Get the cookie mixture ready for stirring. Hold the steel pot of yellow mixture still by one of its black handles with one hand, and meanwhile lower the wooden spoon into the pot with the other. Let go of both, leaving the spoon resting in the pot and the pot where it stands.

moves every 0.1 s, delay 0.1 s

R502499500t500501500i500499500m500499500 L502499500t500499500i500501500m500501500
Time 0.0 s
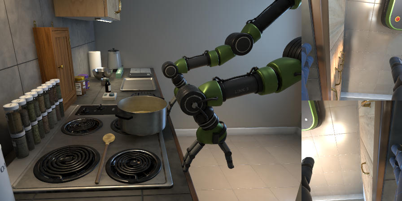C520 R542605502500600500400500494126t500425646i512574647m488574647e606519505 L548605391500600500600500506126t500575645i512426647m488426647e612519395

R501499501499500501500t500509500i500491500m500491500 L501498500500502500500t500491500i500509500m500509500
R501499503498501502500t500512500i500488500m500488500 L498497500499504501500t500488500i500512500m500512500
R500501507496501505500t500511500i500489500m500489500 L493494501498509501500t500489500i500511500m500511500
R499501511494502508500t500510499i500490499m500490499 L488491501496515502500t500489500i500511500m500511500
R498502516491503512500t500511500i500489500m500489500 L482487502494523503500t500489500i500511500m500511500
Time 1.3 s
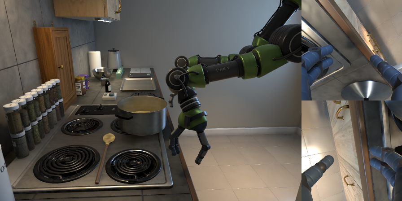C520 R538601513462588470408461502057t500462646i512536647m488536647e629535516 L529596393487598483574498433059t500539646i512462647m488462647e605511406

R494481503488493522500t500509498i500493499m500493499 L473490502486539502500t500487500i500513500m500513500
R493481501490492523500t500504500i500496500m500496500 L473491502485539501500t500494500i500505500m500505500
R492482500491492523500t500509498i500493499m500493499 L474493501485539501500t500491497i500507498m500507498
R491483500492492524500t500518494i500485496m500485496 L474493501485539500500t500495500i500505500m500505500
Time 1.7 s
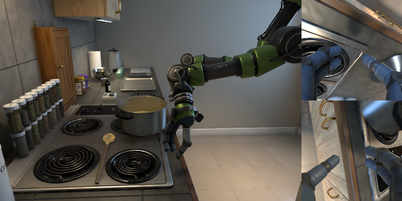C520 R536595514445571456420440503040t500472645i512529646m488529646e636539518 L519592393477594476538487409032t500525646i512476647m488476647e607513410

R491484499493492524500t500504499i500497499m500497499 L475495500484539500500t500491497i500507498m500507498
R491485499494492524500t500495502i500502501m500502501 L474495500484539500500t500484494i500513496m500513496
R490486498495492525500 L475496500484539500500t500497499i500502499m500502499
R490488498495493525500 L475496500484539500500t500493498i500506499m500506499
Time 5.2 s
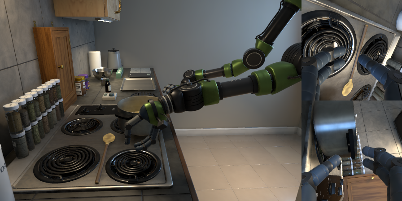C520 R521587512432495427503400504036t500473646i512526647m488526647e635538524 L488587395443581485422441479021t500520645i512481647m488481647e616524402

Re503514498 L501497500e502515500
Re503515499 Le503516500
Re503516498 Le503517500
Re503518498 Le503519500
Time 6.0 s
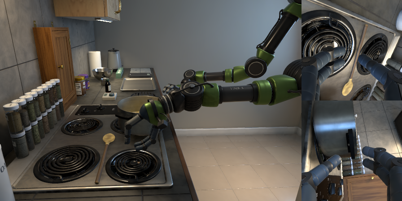C520 R521587512432495427503400504036t500473646i512526647m488526647e638549522 L488587395443581485422441479021t500520645i512481647m488481647e619536402

R501498500e503524499 Le501524500
Re502525499 Le500524500
Re502526499 Le500525500
Re501527499 Le499525500
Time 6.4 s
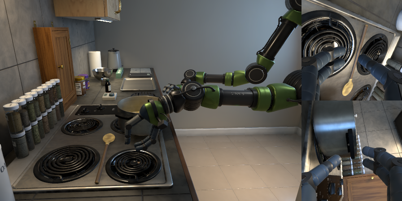C520 R521586512432495427503400504036t500473646i512526647m488526647e640557522 L488587395443581485422441479021t500520645i512481647m488481647e620544402

Re501527499 Le498526500
Re500527500 Le498526500
Re499527500 Le497525500
Re499527500 Le496525500
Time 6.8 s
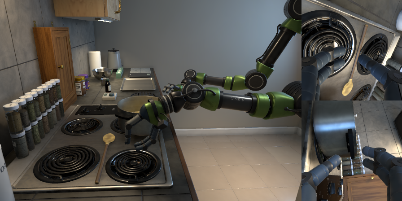C520 R521586512432495427503400504036t500473646i512526647m488526647e641566521 L488587395443581485422441479021t500520645i512481647m488481647e620553402

Re498527500 Le496524500
Re498527501 Le495524500
Re497527501 Le495524500
R501499499e496527501 Le494524500
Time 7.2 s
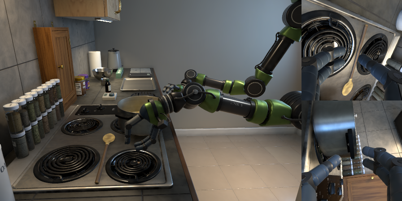C520 R521586512432495427503400504036t500473646i512526647m488526647e641575521 L488587395443581485422441479021t500520645i512481647m488481647e620562402

Re496527501 Le494523500
Re495526502 Le493523500
Re494526502 Le493522500
Re494525502 Le492522500
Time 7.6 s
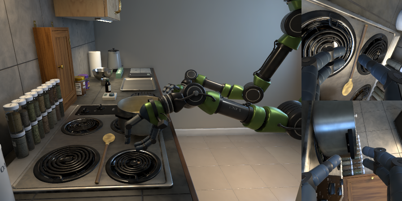C520 R521586512432495427503400504036t500473646i512526647m488526647e640584522 L488587395443581485422441479021t500520645i512481647m488481647e619570402

Re493525502 Le492521500
Re493525503 Le492520500
Re493524503 Le491520500
Re492524503 Le491520500
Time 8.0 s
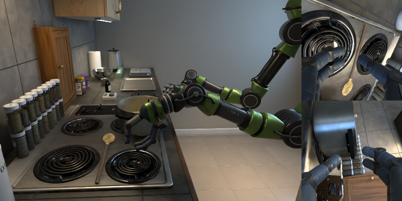C520 R521586512432495427503400504036t500473646i512526647m488526647e638593522 L488587395443581485422441479021t500520645i512481647m488481647e617577402

Re491524503 Le491519500
Re491523503 Le490519500
Re491523503 Le490518500
Re491523504 Le490518500
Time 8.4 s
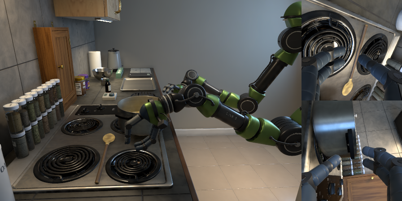C520 R521586512432495427503400504036t500473646i512526647m488526647e636600523 L488587395443581485422441479021t500520645i512481647m488481647e614584403

Re490523504 Le490518500
Re489522504 Le489518500
Re489522504 Le489517500
Re489521504 Le489516500
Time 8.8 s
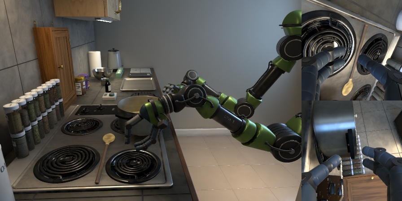C520 R521586512432495427503400504036t500473646i512526647m488526647e633608524 L488587395443581485422441479021t500520645i512481647m488481647e611590403

Re489521504 Le489516500
Re488521504 Le489516500
Re488521505 Le489516500
Re487520505 Le489515500
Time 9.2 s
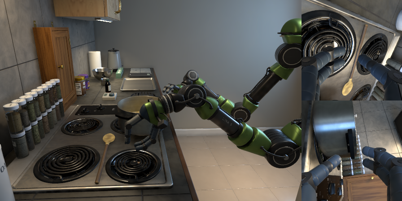C520 R521586512432495427503400504036t500473646i512526647m488526647e630615526 L488587395443581485422441479021t500520645i512481647m488481647e608596403

Re488518504 Le490513500
Re489515504 Le491511500
R501500499e491513503 L501500500e492510500
Re492512503 Le493508500
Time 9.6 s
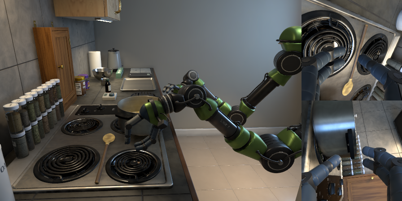C520 R521586512432495427503400504036t500473646i512526647m488526647e626621527 L488587395443581485422441479021t500520645i512481647m488481647e605601403

Re492511503 Le493508500
Re493510503 Le494507500
Re493509502 Le494506500
Re494508502 Le495505500
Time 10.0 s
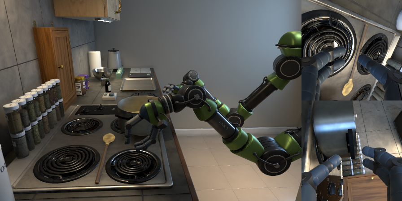C520 R521586512432495427503400504036t500473646i512526647m488526647e623625528 L488587395443581485422441479021t500520645i512481647m488481647e603604403

hold
R502500500e496505501 Le496504500
Re496505501
L501500499
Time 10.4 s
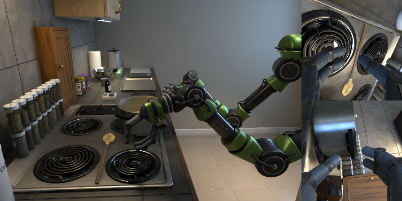C520 R521586512432495427503400504036t500473646i512526647m488526647e622627529 L488587395443581485422441479021t500520645i512481647m488481647e602605403

hold
hold
R501499499
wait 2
L496501503500501500500
L490503508500502500500
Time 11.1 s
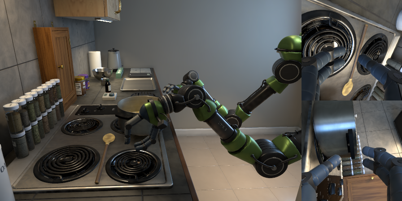C520 R522587512432495427503400504036t500473646i512526647m488526647e621628529 L488587395443581485422441479021t500520645i512481647m488481647e601606403

L478506516500503501500
L467511524500504501500
L459514529500506502500
L456518532500507502500
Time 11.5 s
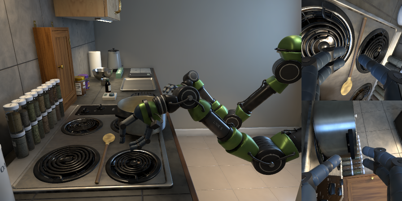C520 R522587512432495427503400504036t500473646i512526647m488526647e621628529 L484589399443581486421441481021t500520645i512481647m488481647e599603405

L458520531500508502500
L462522529500508502500
L469522523500507502500
L476521517500506502500
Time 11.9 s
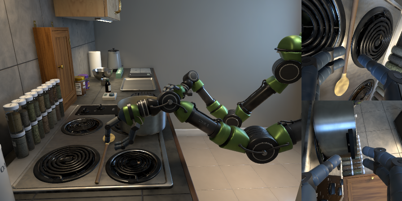C520 R521587512432495427503400504036t500473646i512526647m488526647e621628529 L468595410441580491421440488021t500520645i512481647m488481647e594594408

L485518511
L491512506
L496507503
L499502501
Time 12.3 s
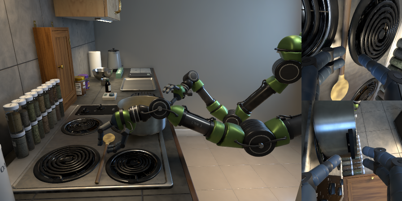C520 R521587512432495427503400504036t500473646i512526647m488526647e621628529 L461602415439579493421439492021t500520645i512481647m488481647e592589409

hold
hold
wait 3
L503498498
hold
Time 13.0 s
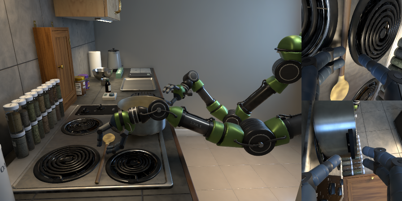C520 R521587512432495427503400504036t500473646i512526647m488526647e621628529 L460603415439579494421439492021t500520645i512481647m488481647e592589410

hold
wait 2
L501500499
L501502499500500501500
L501503500
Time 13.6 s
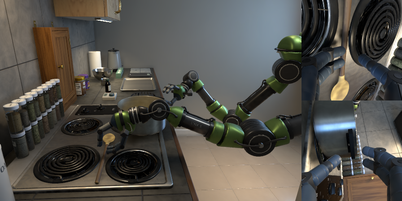C520 R521587512432495427503400504036t500473646i512526647m488526647e621628529 L461602415439579494421439492021t500520645i512481647m488481647e592589409

L502505500
L502505500
L502505500
L501505499
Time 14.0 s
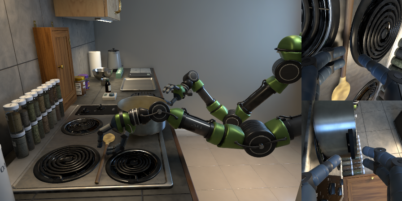C520 R522587512432495427503400504036t500473646i512526647m488526647e621628529 L461604415438578494422438492021t500520645i512481647m488482646e593590410

L501506499
L501498499m500497501
Lm500495502
L501497499m500494502
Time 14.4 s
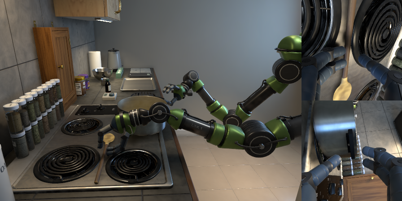C520 R522587512432495427503400504036t500473646i512526647m488526647e621628529 L461604415438579494422438492020t500520645i512481647m488484645e593591410

hold
Lm500499500
Lm500501500
L499499498500499500500
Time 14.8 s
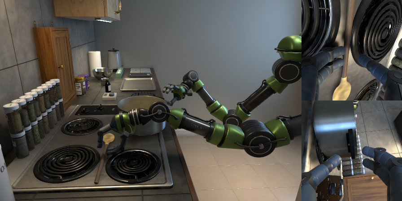C520 R521587512432495427503400504036t500473646i512526647m488526647e621628529 L460604415438579494422438492022t500520645i512481647m488480647e593590410

L495499496500496500500
L493498495500494500500
L492497495500493501500
L493497495500493501500
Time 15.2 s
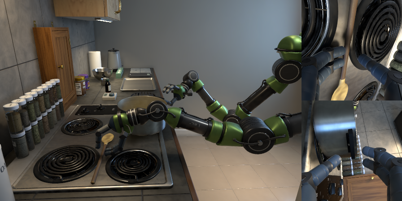C520 R521587512432495427503400504036t500473646i512526647m488526647e621628529 L459604414439579491422438489022t500520645i512481647m488480647e591587410

L493496495500493501500
L494496495500494500500
L495495495
L497494496
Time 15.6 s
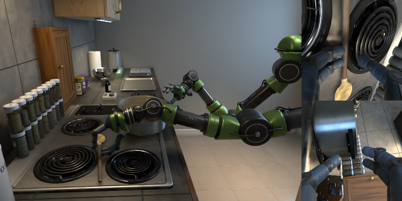C520 R522587512432495427503400504036t500473646i512526647m488526647e621628529 L456603413439578487423438483022t500520645i512481647m488481647e589580411

L499493496
L500487489t500509500i500492500m500492500
L501480476501501498500i500491500
L502476463501502496500t500508500
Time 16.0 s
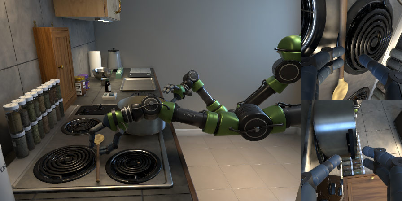C520 R521587512432495427503400504036t500473646i512526647m488526647e621628529 L454601411440579486423438483028t500523645i512478647m488478647e588576411

L502478454501502495500
L503483450501502495500
L503487450501502495500
L503490458501502496500
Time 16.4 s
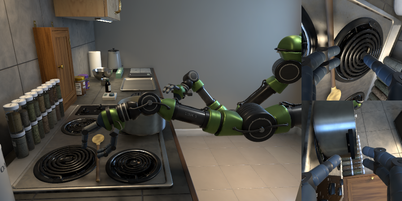C520 R522587512432495427503400504036t500473646i512526647m488526647e621628529 L454595397444582488420443484039t500529645i512472647m488473647e586572404

L502493473
hold
hold
hold
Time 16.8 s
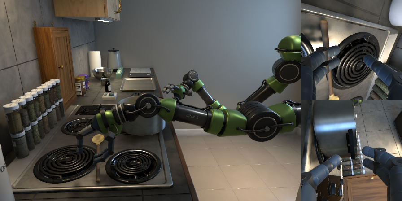C520 R522587512432495427503400504036t500473646i512526647m488526647e621628529 L454593388446584489418445484039t500529645i512472647m488473647e585569398

L503499499
hold
L503499499
L503499500t500504500i500496500m500496500
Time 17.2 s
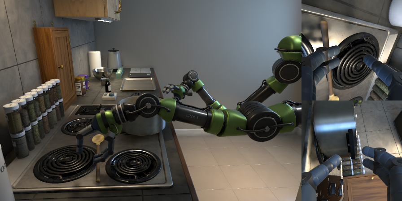C520 R521587512432495427503400504036t500473646i512526647m488526647e621628529 L454593388446583489418445484039t500529645i512472647m488473647e585569398

L502498504500500501500t500508500i500493500m500492500
L500498511500500503500t500507500i500493500
L498499521499500506500
L496500531499501508500
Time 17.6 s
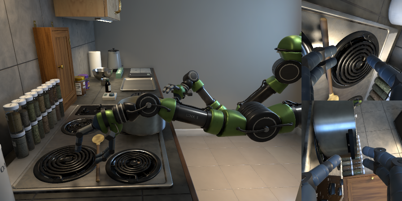C520 R521587512432495427503400504036t500473646i512526647m488526647e621628529 L454593389445583489418444484051t500535645i512467647m488467647e585569399

L495502539498501510500
L495504542498501510500
L495506543498501511500
L495508540499501510500
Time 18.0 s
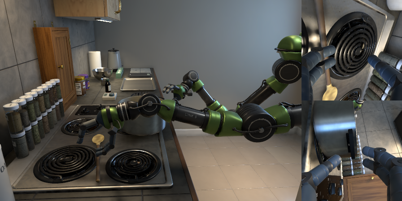C520 R521587512432495427503400504036t500473646i512526647m488526647e621628529 L452593401438577488424436486054t500536645i512465647m488465647e586573404

L496508532499500508500
L498506523499501506500
L500503513
hold
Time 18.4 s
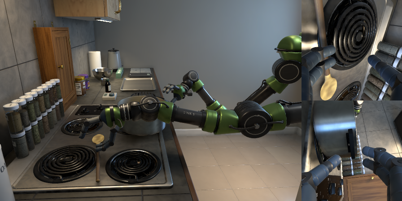C520 R521587512432495427503400504036t500473646i512526647m488526647e621628529 L449596413430570488431429488054t500536645i512465647m488465647e587573410

L503499501500500501500
hold
hold
hold
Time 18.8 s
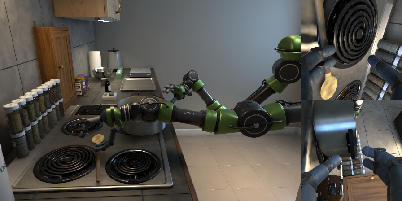C520 R521587512432495427503400504036t500473646i512526647m488526647e621628529 L449596414429570488432428488054t500536645i512465647m488465647e587573411

L503499498
L503501498
L503503498
L504504499
L504504499
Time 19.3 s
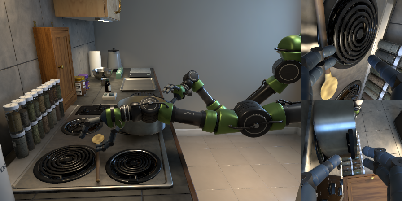C520 R521587512432495427503400504036t500473646i512526647m488526647e621628529 L449597414429570488432428488054t500536645i512465647m488465647e587573411

L504505499
L503504499
L503505498
L503504498
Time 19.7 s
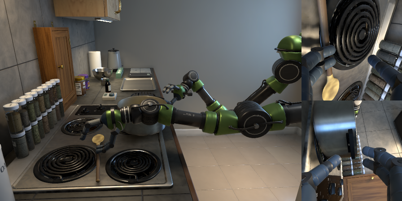C520 R521587512432495427503400504036t500473646i512526647m488526647e621628529 L449599414429569488432428488054t500536645i512465647m488465647e587573411

L504506498m500499500
L503499499i500498500m500498500
Lm500497500
Li500496500m500496500
